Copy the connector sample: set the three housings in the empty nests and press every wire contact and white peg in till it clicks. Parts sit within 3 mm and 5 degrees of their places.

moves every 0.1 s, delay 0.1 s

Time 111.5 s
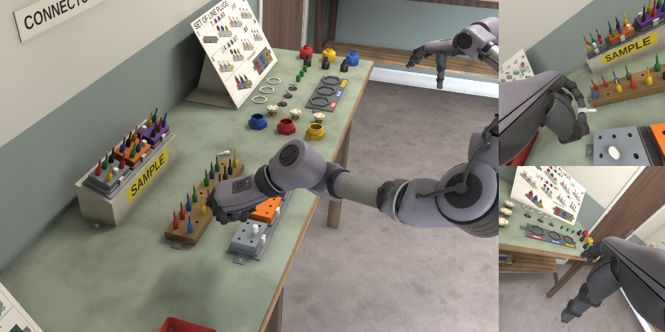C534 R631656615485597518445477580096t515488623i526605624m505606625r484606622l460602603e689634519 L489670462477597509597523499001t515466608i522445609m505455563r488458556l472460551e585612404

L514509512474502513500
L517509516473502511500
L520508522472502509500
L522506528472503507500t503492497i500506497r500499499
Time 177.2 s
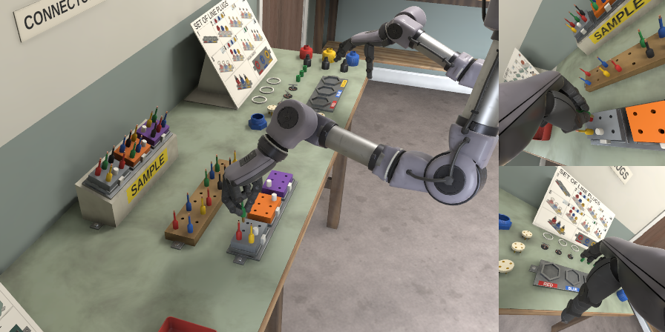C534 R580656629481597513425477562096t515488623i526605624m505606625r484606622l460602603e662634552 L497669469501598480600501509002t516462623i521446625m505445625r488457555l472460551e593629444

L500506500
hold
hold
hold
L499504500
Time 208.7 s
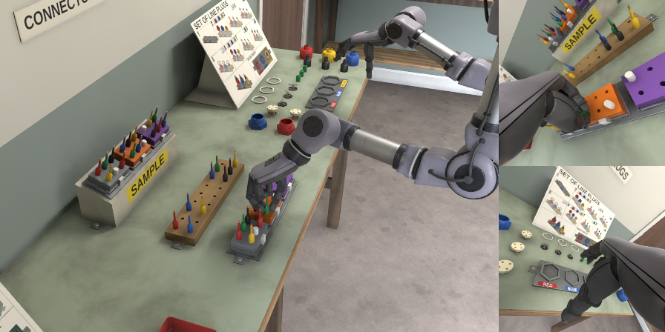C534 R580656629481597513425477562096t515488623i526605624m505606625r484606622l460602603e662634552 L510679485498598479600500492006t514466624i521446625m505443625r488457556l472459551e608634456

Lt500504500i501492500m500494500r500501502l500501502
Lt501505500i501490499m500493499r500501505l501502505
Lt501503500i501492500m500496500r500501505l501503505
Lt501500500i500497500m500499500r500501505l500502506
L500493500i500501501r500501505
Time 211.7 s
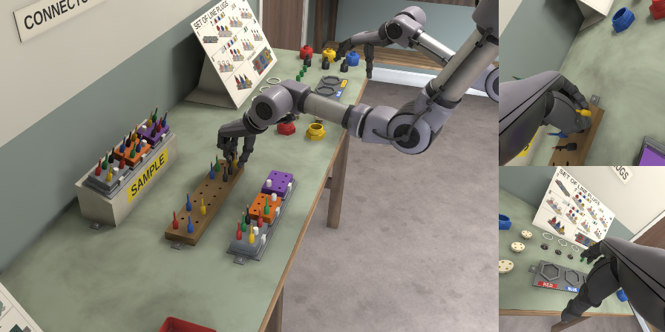C534 R580656629481597513425477562096t515488623i526605624m505606625r484606622l460602603e662634552 L492680534484598487563500422014t515469625i522440626m505439625r489460566l473462559e586629487

Lt500494500i499506500m500505500
Li499506500m500505500
Lt500497499i500503499m500501499
Lt502483494i499509496m500507496r500500499l500500499
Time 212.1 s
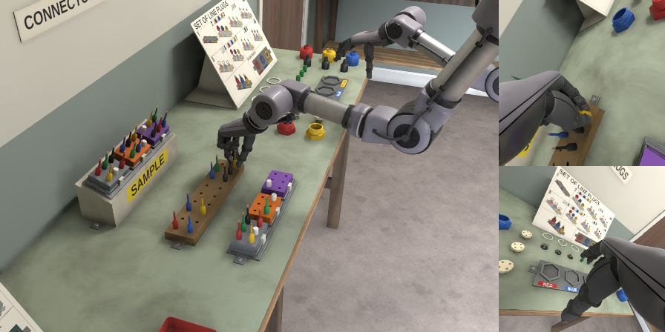C534 R580655629481597513425477562096t515488623i526605624m505606625r484606622l460602603e662634552 L492680534483598487563501422006t515465625i521445627m505444626r489460566l473462559e586629487

Lt504470486i499515493m500512493r500500497l500500497
Lt505464481i498519491m500516491
Lm500516491r500500497
L500494500t504467483i498520491m500517491r500500497l500500498
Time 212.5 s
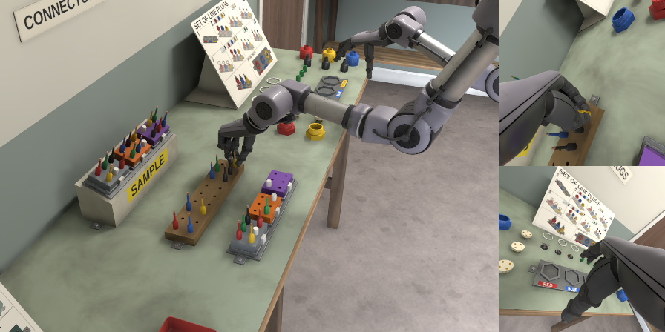C534 R580656629481597513425477562096t515488623i526605624m505606625r484606622l460602603e662634552 L492680534484598487563500422002t515462624i521445626m505444625r489460563l473462556e586629487

L500486500l500500498
L499477500r500500497l500500498
L499471499m500518490r500499497l500499498
L500471491500501500500
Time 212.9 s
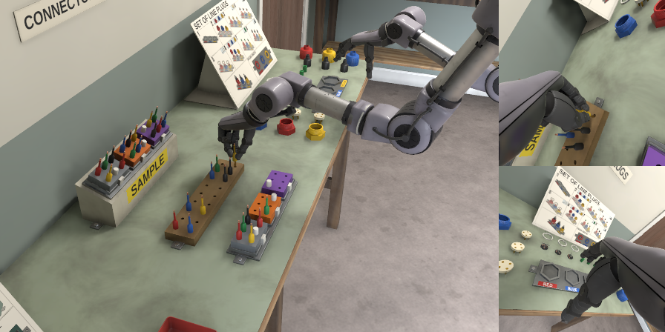C534 R580656629481597513425477562096t515488623i526605624m505606625r484606622l460602603e662634552 L492674534483598487563501422002t515462624i521446626m505444625r489460560l473462554e586629487

L501476480500503500500r500499497l500499498
L505486462500508500500
L509494448500512501500
L517499441500517501500r500499499l500499499
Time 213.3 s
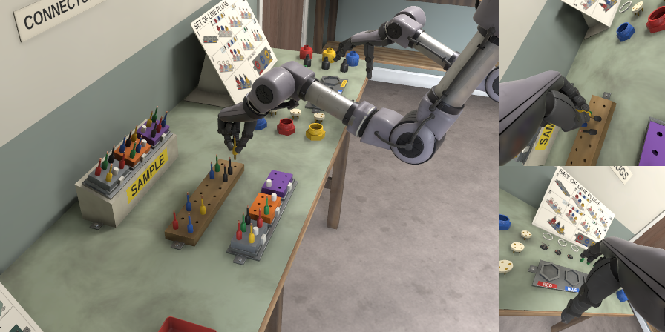C534 R580655630481597513425477562096t515488623i526605624m505606625r484606622l460602603e662634552 L493665524482598489557501418002t515462624i521446626m505444625r488458556l473461552e586630479

L526500443500521500500
L533500451500524499500
L536502463500524498500
L528509477500518498500
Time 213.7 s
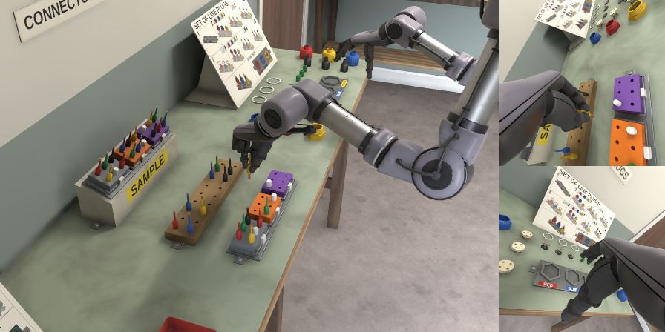C534 R580656629481597513425477562096t515488623i526605624m505606625r484606622l460602603e662634552 L504665503478597494530501405002t515462624i521446626m505444625r488457556l472460551e588629447

L514517490500509499500
L505517498500503499500
L501511500
hold
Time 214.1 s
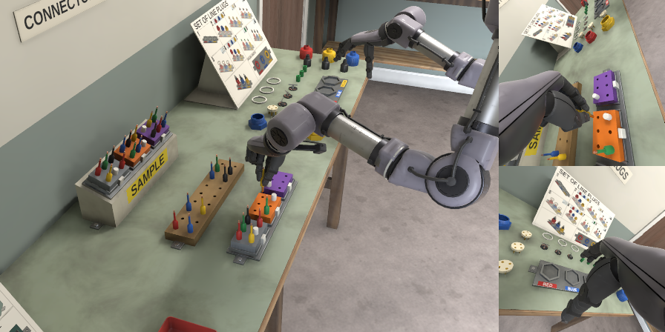C534 R580655629481597513425477562096t515488623i526605624m505606625r484606622l460602603e662634552 L510670499479598497518500402002t515462624i521446626m505444625r488457556l472460551e591625435

hold
hold
L500505501
L501509502
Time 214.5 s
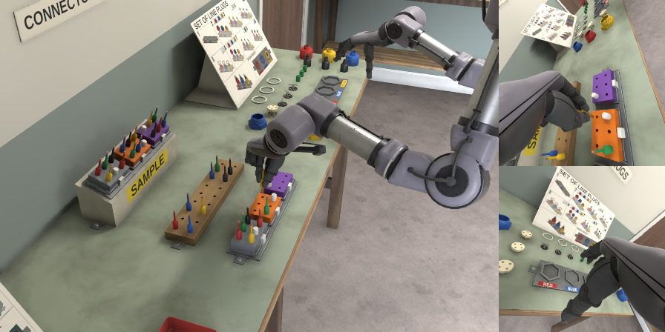C534 R580656629481597513425477562096t515488623i526605624m505606625r484606622l460602603e662634552 L509671499479598496518500402002t515462624i521446626m505444625r488457556l472460551e591625436

L501510502
L500507501
L499506499
L500505500
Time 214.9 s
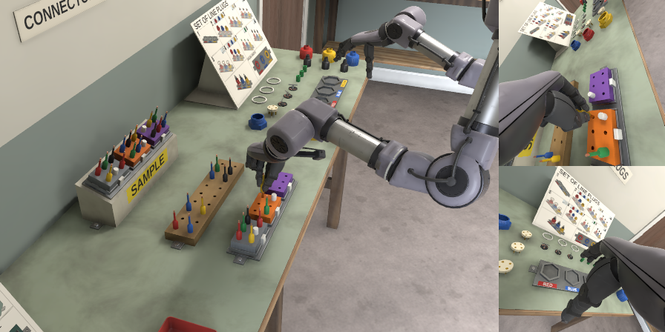C534 R580656629481597513425477562096t515488623i526605624m505606625r484606622l460602603e662634552 L509675499479598496518500402002t515462624i521446626m505444625r488457556l472460551e592627438

L501504500
hold
hold
hold
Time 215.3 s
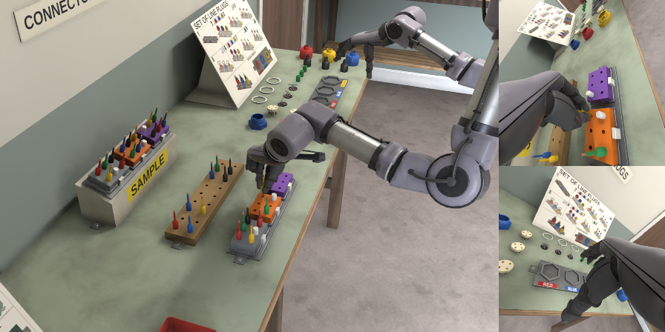C534 R580656629481597513425477562096t515488623i526605624m505606625r484606622l460602603e662634552 L510676499479598496518500402002t515462624i521446626m505444625r488457556l472460551e592627438

L500505500
L501509499
L503512498
L504513497
L506515496
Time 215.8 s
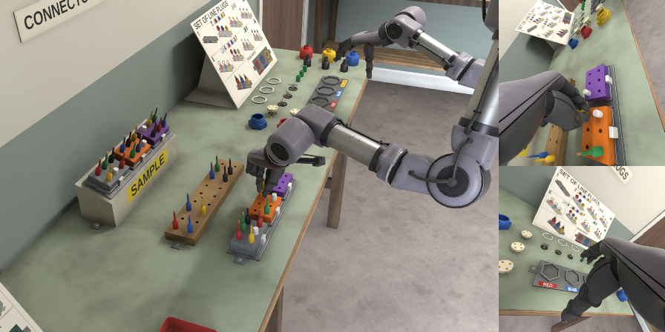C534 R580655629481597513425477562096t515488623i526605624m505606625r484606622l460602603e662634552 L510678499479598497518501402002t515462624i521446626m505444625r488457556l472460551e593627439

L507519495
L508519495t505466482m500517491l500499499
hold
hold
